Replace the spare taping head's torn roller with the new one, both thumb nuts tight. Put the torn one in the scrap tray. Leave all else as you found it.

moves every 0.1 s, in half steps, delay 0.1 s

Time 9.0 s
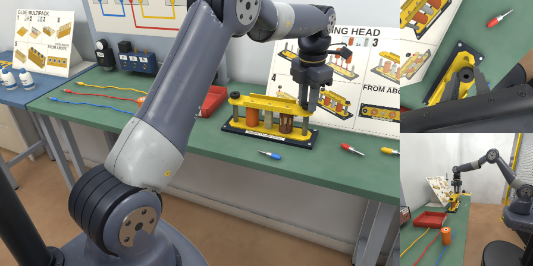C534 R566615441501600500545499411031e508531385

hold
R500498498500508500500
R500498498500546500500
R500498498500588500500
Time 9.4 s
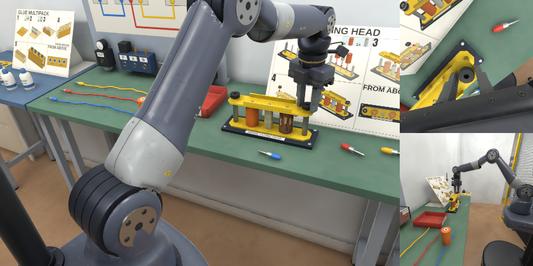C534 R566615441501600500552499414036e508531386

R499498498500608500500
R499498498500612500500
R499498498500610498500
R499498498500610498500
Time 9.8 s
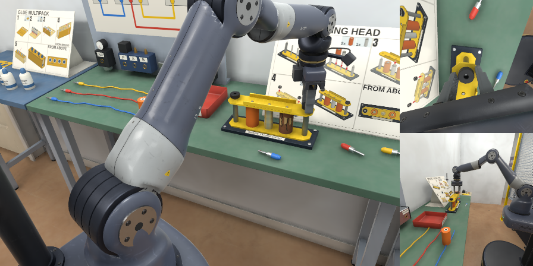C534 R566615441501600500480500402036e508531386

R498498500500612500500
R500498500500612500500
R500498498500612500500
R499498498500610500500
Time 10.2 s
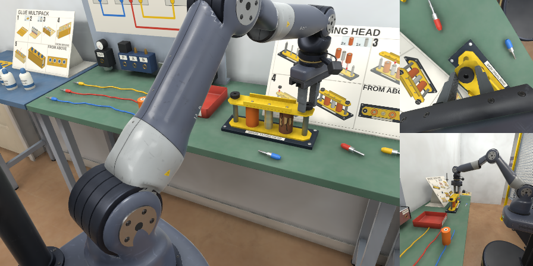C534 R566615441501600500414501449036e508531386

R499498498500610500500
R499498498500610500500
R499498498500610500500
R499498498500612500500
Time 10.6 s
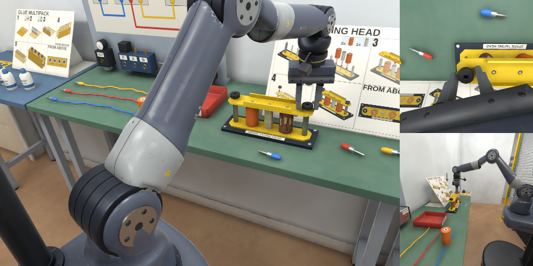C534 R566615441501600499404501529036e508531386

R499498498500612498500
R500498498500610498500
R499498498502610500500
R499498498502610500500
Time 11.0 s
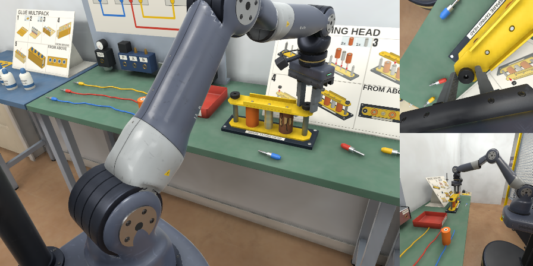C534 R566615441502600499458501591036e508531386

R499498498500610500500
R500498500500610500500
R500498498500612500500
R499498498500612500500
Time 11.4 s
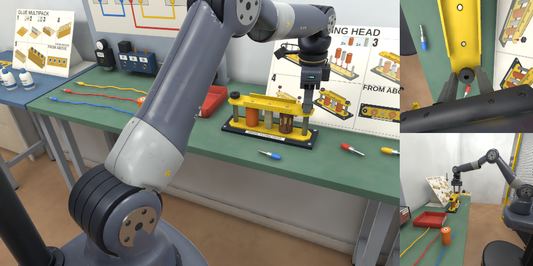C534 R566615441501600500539500592036e508531386

R499498498500612498500
R499498498500612498500
R499498498500610500500
R500498498500610500500
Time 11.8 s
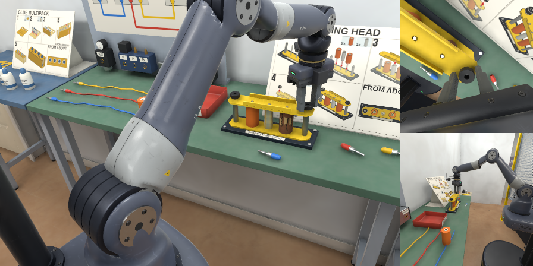C534 R566615441502600500595499532036e507531386

R500500498500612500500
R499500498500604500500
R499498498500562500500
R499498498500522498500
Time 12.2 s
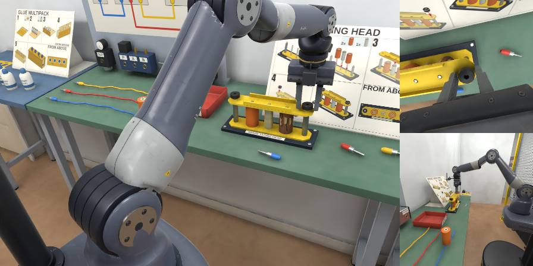C534 R566615441501600500588499453036e508531386

hold
R498498500500500500464
hold
hold
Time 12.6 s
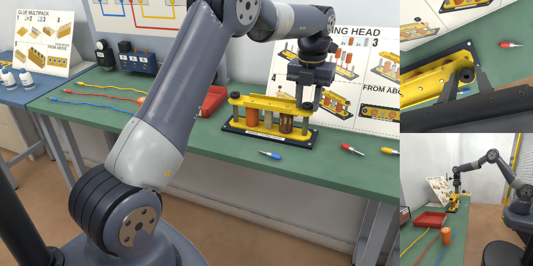C534 R566615441501600500583499444030e508531386

hold
hold
hold
R499498498500452500500
R499498498500406500500
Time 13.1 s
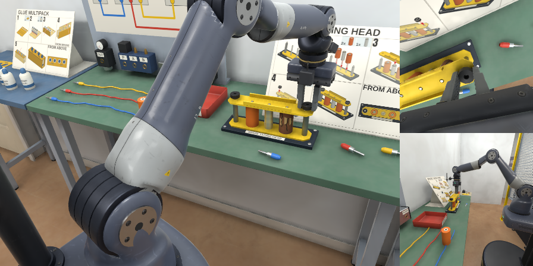C534 R566615441501600499585499448027e508531386

R499498498500390500500
R499498498500390500500
R499498498500390500500
R499498498500390502500
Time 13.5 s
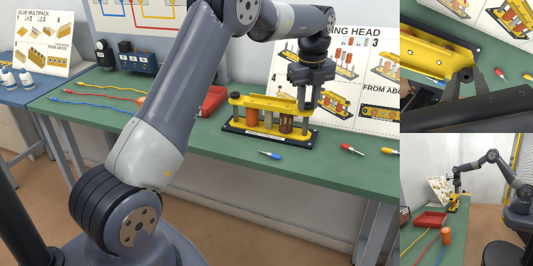C534 R566615441502600500596498528027e507531385

R499498498500390502500
R499498498500390502500
R499498498500390502500
R499498498498388500500
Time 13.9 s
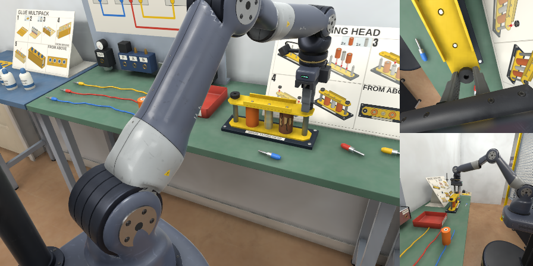C534 R566615441502600500553499585027e507531385

R499498498498388500500
R499498498498388500500
R499498498498388500500
R499500498498390500500
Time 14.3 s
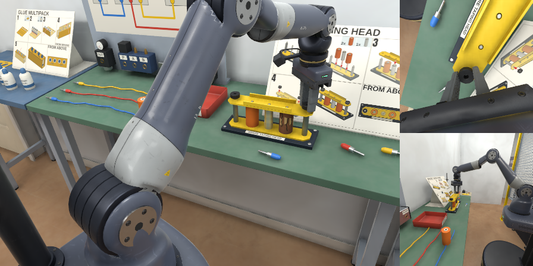C534 R566615441501600501462500593027e508531385

R499500498498390500500
R499500498498388500500
R499500498498390500500
R499500498498390500500
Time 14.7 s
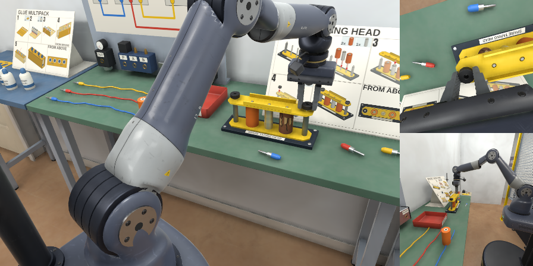C534 R566615441501600500406501534027e508531385

R499500498500390500500
R499500498500388500500
R499500498500390500500
R499500498500390500500
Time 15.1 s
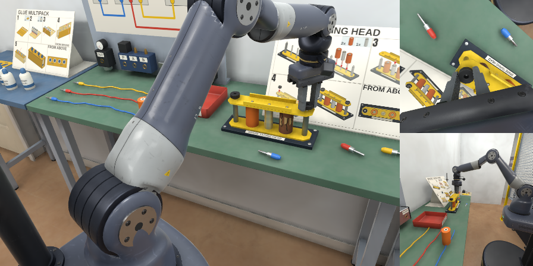C534 R566615441501600500412501453027e508531386

R499500498500390500500
R499500498500390500500
R499500498500388500500
R499500498500390500500
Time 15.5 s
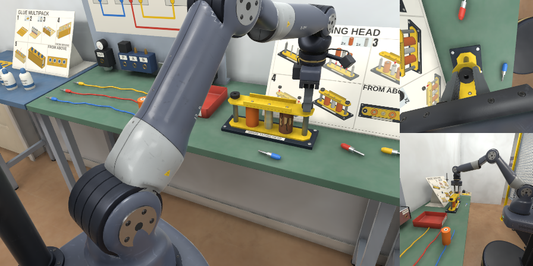C534 R566615441501600500466500406027e508531386

R499500498500390500500
R499500498500396500510
R499500498500434500509
hold
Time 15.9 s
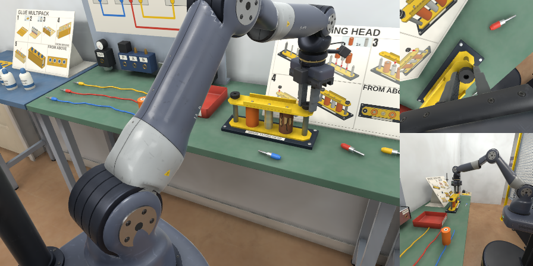C534 R566615441501600500550499413034e508531386

hold
R499498498500508500500
R499498498500546500500
R498498500502588500500
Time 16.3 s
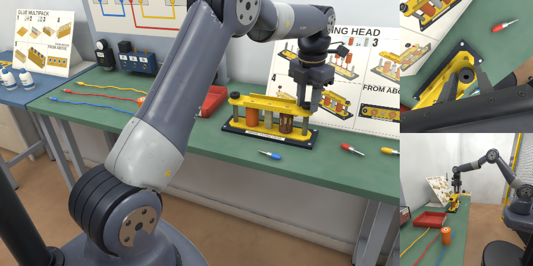C534 R566615441501600499548499412036e508531386

R500498500502608500500
R500498498500612500500
R499498498500610500500
R499498498500610500500
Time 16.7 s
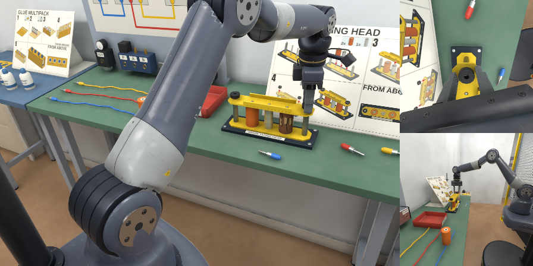C534 R566615441501600500470500404036e508531386

R499498498500612500500
R500498498500610500500
R499498498500610500500
R499498498500612500500
